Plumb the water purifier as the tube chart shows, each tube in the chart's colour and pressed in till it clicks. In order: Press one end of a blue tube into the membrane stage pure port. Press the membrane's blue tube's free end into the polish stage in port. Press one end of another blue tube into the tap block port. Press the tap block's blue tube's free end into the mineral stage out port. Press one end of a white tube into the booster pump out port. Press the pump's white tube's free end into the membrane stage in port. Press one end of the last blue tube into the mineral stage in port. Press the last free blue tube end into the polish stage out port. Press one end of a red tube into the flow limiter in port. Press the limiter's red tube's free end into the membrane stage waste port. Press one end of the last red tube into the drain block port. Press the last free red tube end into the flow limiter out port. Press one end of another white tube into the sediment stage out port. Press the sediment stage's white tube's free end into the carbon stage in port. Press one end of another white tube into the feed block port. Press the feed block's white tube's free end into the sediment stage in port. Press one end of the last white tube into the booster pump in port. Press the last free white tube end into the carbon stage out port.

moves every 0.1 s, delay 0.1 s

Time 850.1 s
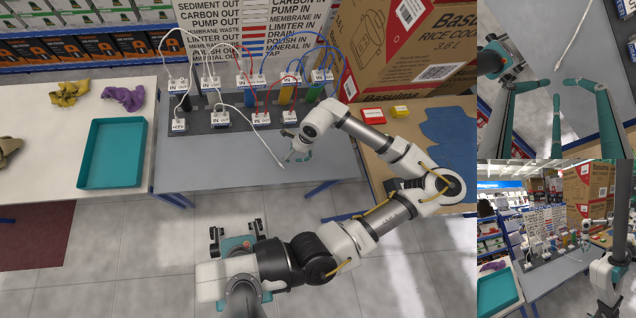C568 R556704332499600500583501556032t500478700i519512699m480512699e628630280

R490547507500498500500
R488555509501497499500
R488559509501497499500
R488558508501497500500
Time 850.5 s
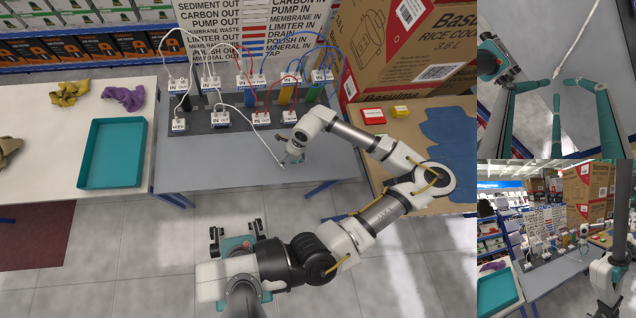C568 R553719335500600499581500558032t500478700i519512699m480512699e626632285

R492551505
R495539503
R498523500501499500500
hold
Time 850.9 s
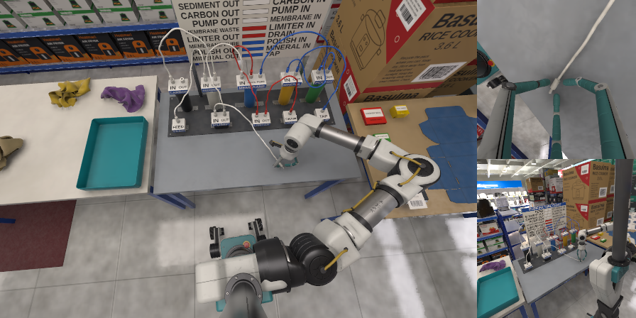C568 R551736337500600500580500560032t500478700i519512699m480512699e623636291

R499503499
R499500499
Rt500499500
hold
Rt500505500i496497500m504498500
hold
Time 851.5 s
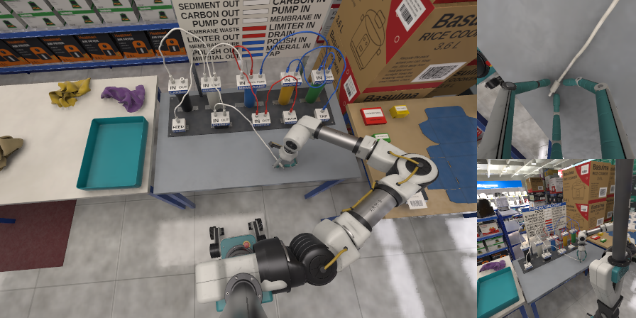C568 R551737337500600500580500560031t500478699i519512699m480512699e622637292

Rt500505500i496497500m504498500
Rt500505500i496497500m504498500
Rt500505500i496497500m503498500
Rt500505500i496497500m503498500
